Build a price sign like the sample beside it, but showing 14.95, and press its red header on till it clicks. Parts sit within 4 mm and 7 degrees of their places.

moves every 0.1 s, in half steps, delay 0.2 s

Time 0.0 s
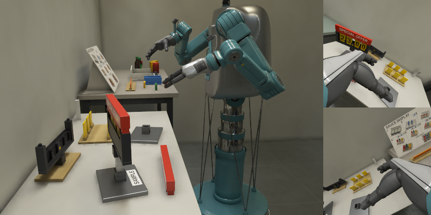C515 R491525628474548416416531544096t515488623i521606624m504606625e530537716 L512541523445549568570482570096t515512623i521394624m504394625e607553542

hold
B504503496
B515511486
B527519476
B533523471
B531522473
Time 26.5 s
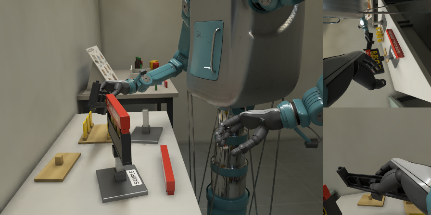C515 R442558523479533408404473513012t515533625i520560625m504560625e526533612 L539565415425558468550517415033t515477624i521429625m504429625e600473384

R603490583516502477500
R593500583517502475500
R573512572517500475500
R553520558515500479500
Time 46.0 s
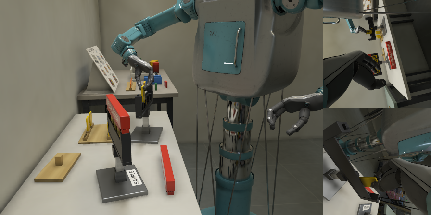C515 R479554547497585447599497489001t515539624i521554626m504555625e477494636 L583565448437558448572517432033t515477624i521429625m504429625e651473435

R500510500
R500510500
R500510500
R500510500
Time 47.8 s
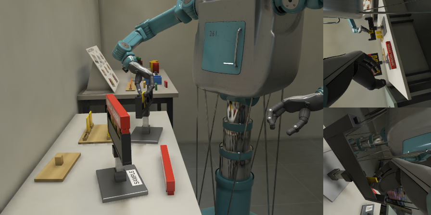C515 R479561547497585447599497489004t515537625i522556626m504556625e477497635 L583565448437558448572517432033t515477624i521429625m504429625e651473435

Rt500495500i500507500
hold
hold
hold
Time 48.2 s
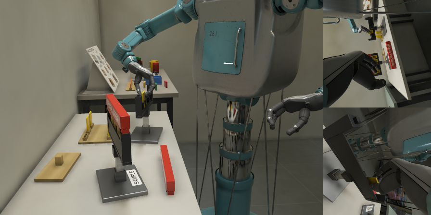C515 R479561547497585447599497489014t515532625i522561626m504561625e477497635 L583565448437558448572517432033t515477624i521429625m504429625e651473435

Rm500501500
R500496500
R500478500
R498460499
R493452499503508500500
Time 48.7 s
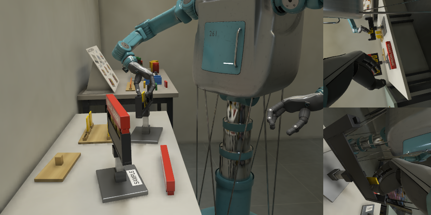C515 R479561547497585447599497489018t515531624i522564626m504563625e477497635 L583565448437558448572517432033t515477624i521429625m504429625e651473435

R486456499505520497500
R470470496512540494500
R454486496517556495500
R444500499520566498500e500474510
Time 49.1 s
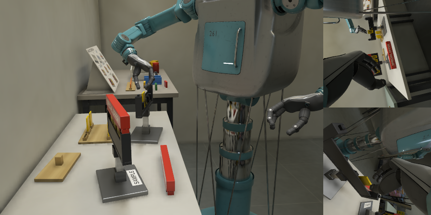C515 R477552547494586449598496482018t515531624i522564626m504563625e477493637 L583565448437558448572517432033t515477624i521429625m504429625e651473435

R438510504521572499500
R431518509522572502500
R430524513521572506500
R431524516520570511500
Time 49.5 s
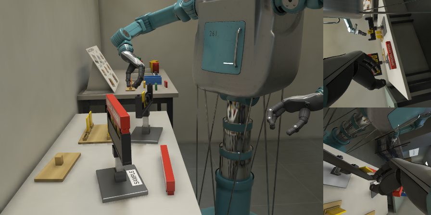C515 R465551547476592469580500440018t515531624i522564626m504563625e477488639 L583565448437558448572517432033t515477624i521429625m504429625e651473435

R432524520518568512500
R431528524519568515500
R429530527519570518500
R429530530516574521500
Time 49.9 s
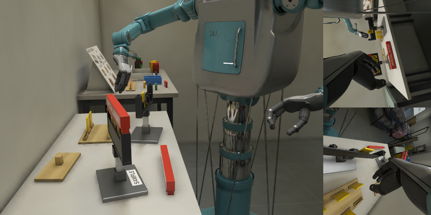C515 R450556552462593498540515410018t515531624i522564626m504563625e477488639 L583565448437558448572517432033t515477624i521429625m504429625e651473435

R428530535515574523500
R431530537511574524500
R434530537510574526500
R441530537507574526500
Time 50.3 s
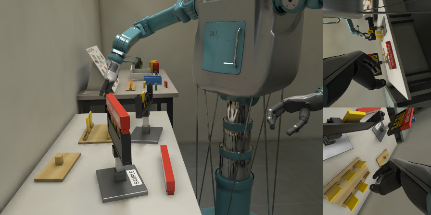C515 R435562559458585531487528405018t515531624i522564626m504563625e476495634 L583565448437558448572517432033t515477624i521429625m504429625e651473435

R444530537504574527500
R450530537501574527500
R457532537500574526500
R465534534497570526500e501540442
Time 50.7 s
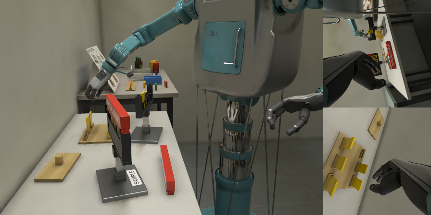C515 R422568568467576555436525427018t515531624i522564626m504563625e475505625 L583565448437558448572517432033t515477624i521429625m504429625e651473435

R472536529494564523500
R479534519493552518500
R489534514494540513500
R494528511495528509500
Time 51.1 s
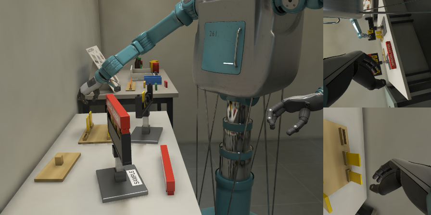C515 R414575575484574566406508468018t515531624i522564626m504563625e476513614 L583565448437558448572517432033t515477624i521429625m504429625e651473435

R498524506498516506500
R499518502497508503500
R500512500
R499506502
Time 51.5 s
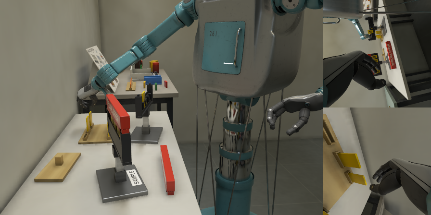C515 R412581578494575566401501490018t515531624i522564626m504563625e477517606 L583565448437558448572517432033t515477624i521429625m504429625e651473435

hold
hold
hold
R500520500
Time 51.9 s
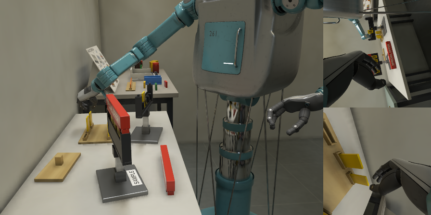C515 R412583578494576565400500491018t515531624i522564626m504563625e477518605 L583565448437558448572517432033t515477624i521429625m504429625e651473435

R500538500500502500500
R501542498
R501534498t500503500i499496499m501498500
R501520498t500505500i499493499m501496500
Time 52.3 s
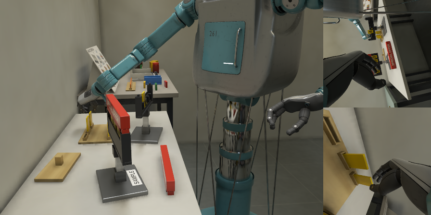C515 R412588578495576565400500492018t515531624i522564626m504563625e478520603 L583565448437558448572517432033t515477624i521429625m504429625e651473435

Rt500505500m500496500
Rt500505500i500496500m500496500
Rt500505500i500496500m500495500
Rt500505500i500496500
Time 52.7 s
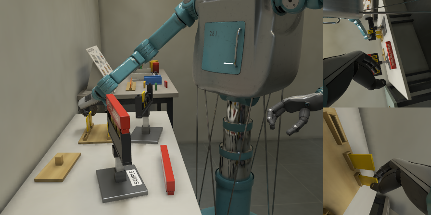C515 R412591577495576565400500492008t515535625i521557625m504560625e479521601 L583565448437558448572517432033t515477624i521429625m504429625e651473435

Rt500501500i500499500m500495500
Rt500503499i500499500m500499500
Rt501509497i500496498m500499499
Rt502514495i500492497m500498498
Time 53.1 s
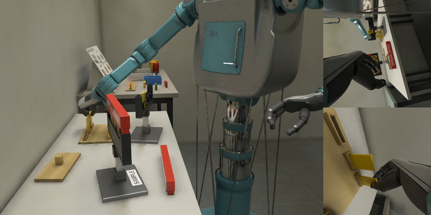C515 R412591577495576565400500492003t515537625i521555626m504556626e479521601 L583565448437558448572517432033t515477624i521429625m504429625e651473435

R500498500t501514495i499491497m500496498
R500480500i499491497
R500458500500498500500
R510444498500484500500
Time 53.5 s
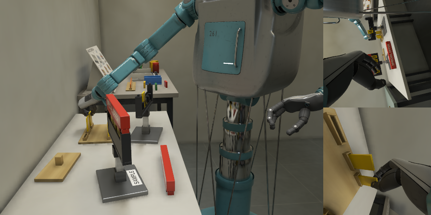C515 R413591577495576565400500492001t515539624i521555626m504556625e479521601 L583565448437558448572517432033t515477624i521429625m504429625e651473435

R522440495500468500500
R539440490500448500500e497458596
R550442486498432499500e501444607
R558448485498424499500e508434604
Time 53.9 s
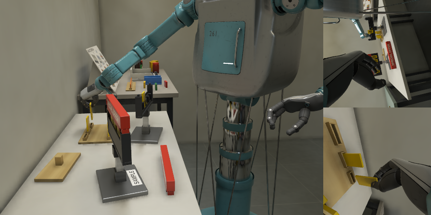C515 R414581577487576564402500480001t515539624i521555625m504556625e478517611 L583565448437558448572517432033t515477624i521429625m504429625e651473435

R561452482498420499500e511426594
R562456483498420499500
R562460483498420499500
R564460485498422499500
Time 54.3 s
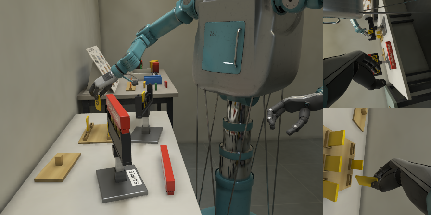C515 R426568572453576544431499428001t515539624i521555625m504556625e479504632 L583565448437558448572517432033t515477624i521429625m504429625e651473435

R564460488497422497500
R566462489496420499500
R566464489497420500500
R567464490498420499500
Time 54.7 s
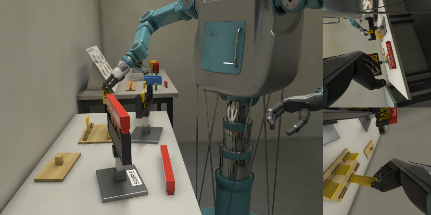C515 R439559568437577511481498402001t515539624i521555625m504556625e483486646 L583565448437558448572517432033t515477624i521429625m504429625e651473435

R568464493498420499500
R567466497498420499500
R565468499497420500500
R567470500498420499500
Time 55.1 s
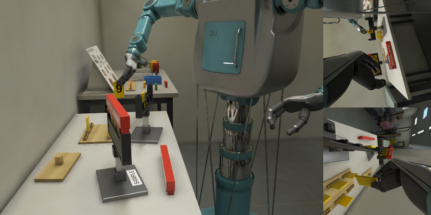C515 R452552564440577478531497405001t515539624i521555625m504556625e487471652 L583565448437558448572517432033t515477624i521429625m504429625e651473435

R565470499498420499500
R563478502498422499500
R556484504498428499500
R546494506498442499500
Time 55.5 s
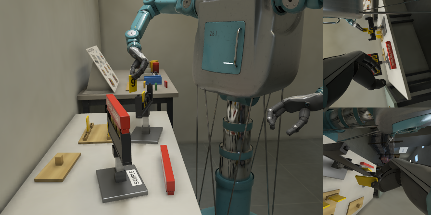C515 R467545563462576447578496438001t515539624i521555625m504556625e488464653 L583565448437558448572517432033t515477624i521429625m504429625e651473435

R535504505498454499500
R523512503500468500500
R513516500500482500500
R506514499500492500500
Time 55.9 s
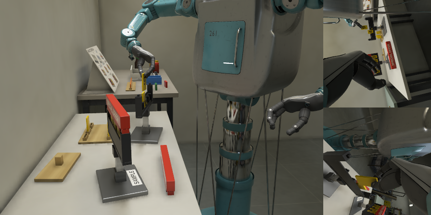C515 R479543563489575435597495477001t515539624i521555625m504556625e486470651 L583565448437558448572517432033t515477624i521429625m504429625e651473435

R503512500
hold
hold
R500500500
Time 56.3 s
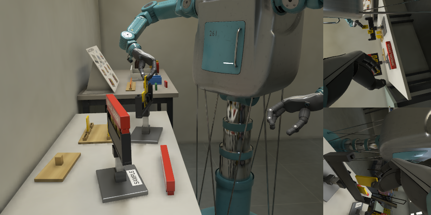C515 R481546563495575434599495486001t515539624i521555625m504556625e485474650 L583565448437558448572517432033t515477624i521429625m504429625e651473435

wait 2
R500502500500498500500
R496506502501496498500
R494508501503496500500
R496508499503498500500
R497510500
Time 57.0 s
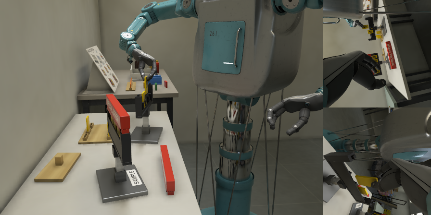C515 R481547563495575434599495487001t515539624i521555625m504556625e485476650 L583565448437558448572517432033t515477624i521429625m504429625e651473435

R500510500
R500512500
R500510500
R499510502
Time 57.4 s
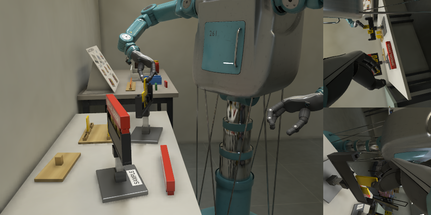C515 R480549563497576435599494488001t515539624i521555625m504556625e485478650 L583565448437558448572517432033t515477624i521429625m504429625e651473435

R499510502t502512496i499491496m500495497
R498510499
R498514499
R497500500
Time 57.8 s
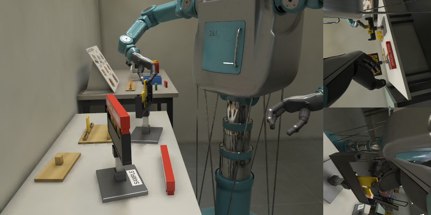C515 R480551564497576435599494488001t514539624i521555625m504556625e485479649 L583565448437558448572517432033t515477624i521429625m504429625e651473435

hold
hold
hold
R500500500
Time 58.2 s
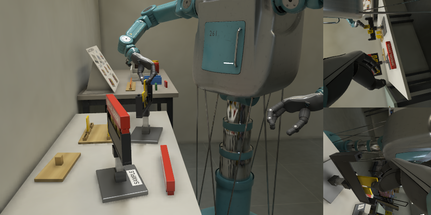C515 R480551564497576435599494488001t514539624i520555625m504556624e485480649 L583565448437558448572517432033t515477624i521429625m504429625e651473435

hold
R498496499
R498488499
R500480500
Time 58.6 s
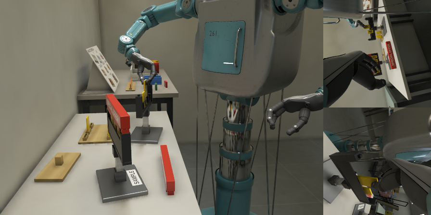C515 R480551564497576435599494488001t514539624i520555625m504556624e485480649 L583565448437558448572517432033t515477624i521429625m504429625e651473435

R500482500
R500486500
R500490500
R500492500
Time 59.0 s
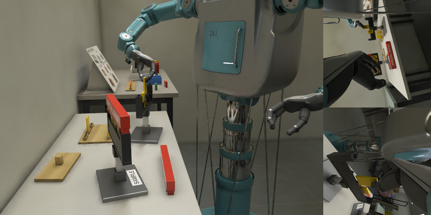C515 R480548563496576435599495488001t515539624i520555625m504556624e485478650 L583565448437558448572517432033t515477624i521429625m504429625e651473435

hold
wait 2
R502502501500498500500
R502506501
R503510500498498499500
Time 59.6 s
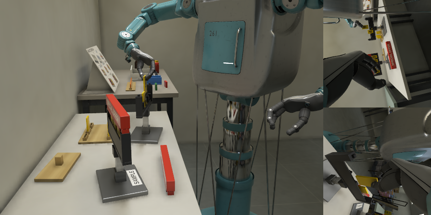C515 R480546563497576435599495488001t515539624i520555625m504556624e485476650 L583565448437558448572517432033t515477624i521429625m504429625e651473435

R503512500498498499500
R502510501
R502510501
R500510500
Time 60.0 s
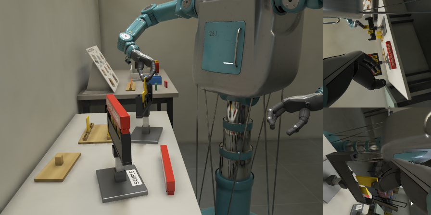C515 R480548563498576435599494490001t515539624i520555625m504556624e485478650 L583565448437558448572517432033t515477624i521429625m504429625e651473435

R500510500
R499510502
R497512500
R498512499
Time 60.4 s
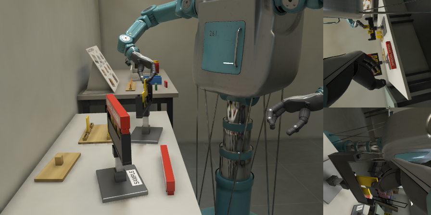C515 R480550564498576435599494490001t515539624i520555625m504556624e485479649 L583565448437558448572517432033t515477624i521429625m504429625e651473435

R500510500
R500510500
R500510500
R503510500
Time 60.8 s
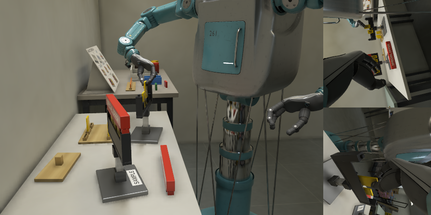C515 R480552564498576435599494490001t515539624i520555625m504556624e484481649 L583565448437558448572517432033t515477624i521429625m504429625e651473435

R503510500
R500510500
R500510500t501512496m501496499
R502512501
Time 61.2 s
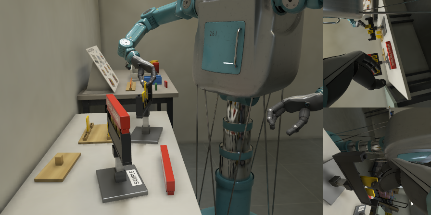C515 R480554564498576435599494490001t515539624i520555625m504556624e484483649 L583565448437558448572517432033t515477624i521429625m504429625e651473435

R502512501
R500510500
R500510500
R500512500
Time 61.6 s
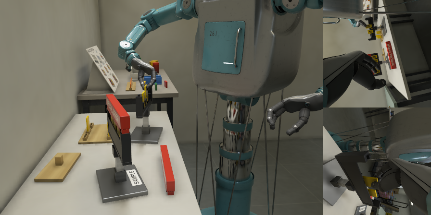C515 R480557564498576435599494490001t514539624i520555625m504556625e484484648 L583565448437558448572517432033t515477624i521429625m504429625e651473435

R500512500
R500510500
R500510500
R500508500
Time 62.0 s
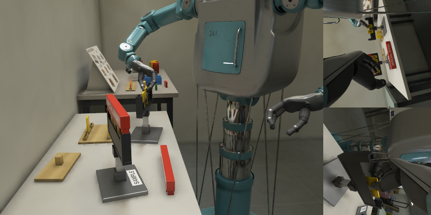C515 R480559564498576435599494490001t514539624i520555625m504556625e484486648 L583565448437558448572517432033t515477624i521429625m504429625e651473435

R500504500
hold
hold
Rt501507498i500495498m500497499
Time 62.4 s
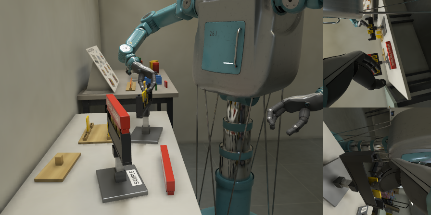C515 R480561564498576435599494490002t514538624i520555625m504556625e484487647 L583565448437558448572517432033t515477624i521429625m504429625e651473435

Rt500501500i500499500m500499500
Rt500499500i500501500m500501500
Rt500499500i500502500m500502500
Rt500498500i500502500m500503500
Rt500498500i500503500m500503500
Rt501493500i500506500m500506500
Rm500504500
Rt501496500
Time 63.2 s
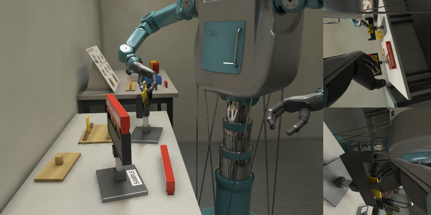C515 R480561564498576435599494490008t514535625i520558625m504560625e484487647 L583565448437558448572517432033t515477624i521429625m504429625e651473435

Rm500501500
R500492500
R500472500i501500500
R497458497500502500500
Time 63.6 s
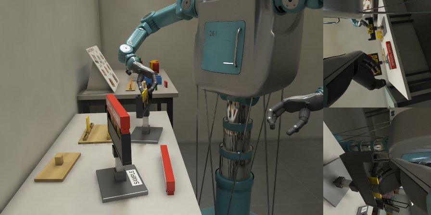C515 R480561564498576435599494490017t515530625i520563625m504563625e484487647 L583565448437558448572517432033t515477624i521429625m504429625e651473435

R491458495497510497500
R479466488494524495500
R462478480491544492500
R447490473490560490500
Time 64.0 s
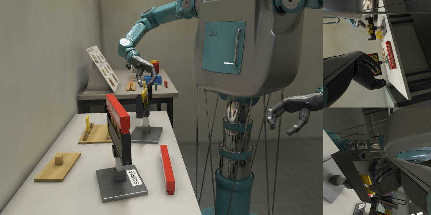C515 R480554563496575434599493487018t515530625i521563625m504563625e485482649 L583565448437558448572517432033t515477624i521429625m504429625e651473435

R437500470493572487500
R431508470496576486500
R431514470499578486500
R430518472500578487500
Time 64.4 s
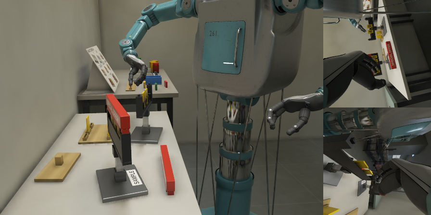C515 R468551558475573436585485450018t515530625i521563625m504564625e485478650 L583565448437558448572517432033t515477624i521429625m504429625e651473435

R430522475503578487500
R431524477506578487500
R432526479509578486500
R434528483511578486500
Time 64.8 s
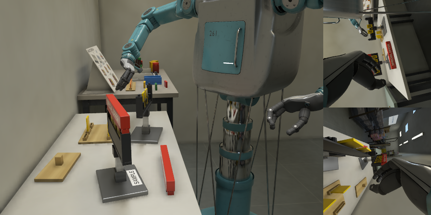C515 R451556553450578462536478409018t515530625i521563625m504564625e485482649 L583565448437558448572517432033t515477624i521429625m504429625e651473435

R439532487514578489500e484572453
R442532492518576491500
R444532496519576492500
R443530498519578495500
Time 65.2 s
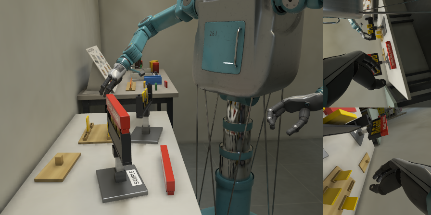C515 R437562551447585499480486403018t515530625i521563625m504564625e481493642 L583565448437558448572517432033t515477624i521429625m504429625e651473435

R446532500523578498500
R449530503524576502500
R452530505525576505500e488554377
R452530508525574510500e494540371
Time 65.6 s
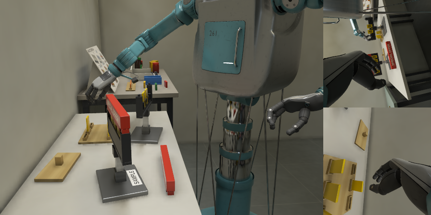C515 R427568553459584535436500423018t515530625i521563625m504564625e478510625 L583565448437558448572517432033t515477624i521429625m504429625e651473435

R457532509526568513500e500528369
R464532509521558515500
R472532509517542514500
R482528506511526512500
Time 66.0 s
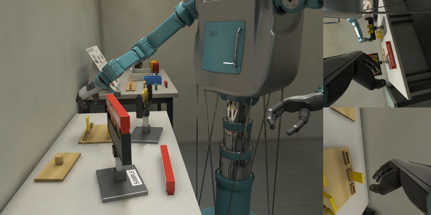C515 R417576557485572568404506473018t515530625i521563625m504564625e477519599 L583565448437558448572517432033t515477624i521429625m504429625e651473435

R490522502507514508500
R494518501
R497514500502502501500
R498510499
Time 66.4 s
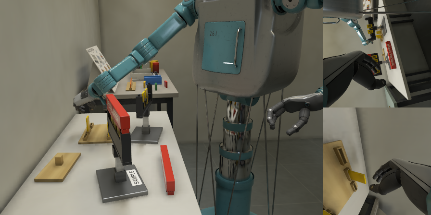C515 R414581559494566575400501491018t515530625i521563625m504564625e479520582 L583565448437558448572517432033t515477624i521429625m504429625e651473435

hold
hold
hold
R500514500
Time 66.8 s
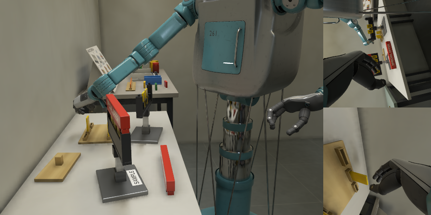C515 R414583559494566575400501492018t515530625i521563625m504564625e480520579 L583565448437558448572517432033t515477624i521429625m504429625e651473435

R500528500
R500534500
R500534500499500502500
R500526500
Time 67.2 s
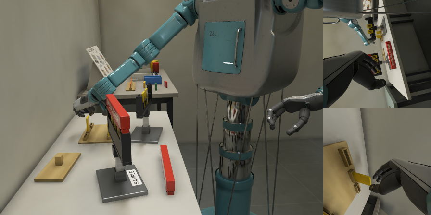C515 R414586559494566575400501492018t515530625i521563625m504564625e481521577 L583565448437558448572517432033t515477624i521429625m504429625e651473435

R501518498t500504500i500498500m500497500
Rt500506500i500496500m500495500
Rt500506500i500496500m500495500
R499500502t500506500i500495500m500495500
